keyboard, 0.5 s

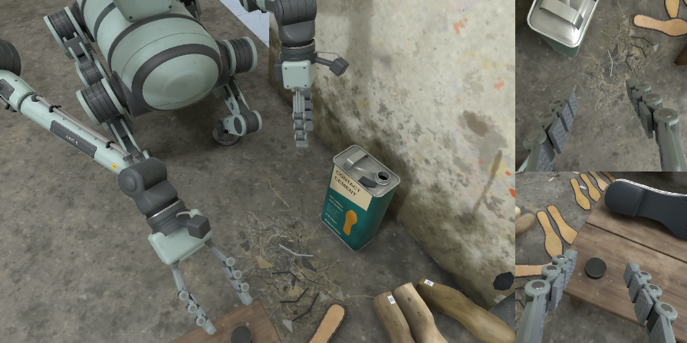R -57 618 218, 50 61 -61, -77 0 -63, 60. L 95 583 580, 13 95 -29, -25 -25 -93, 62. Camera 915, -1 78 63, 100 1 0

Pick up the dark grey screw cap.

R> d4 f6 s5 k2 q1 l2 L> d5 s8 k1 q3
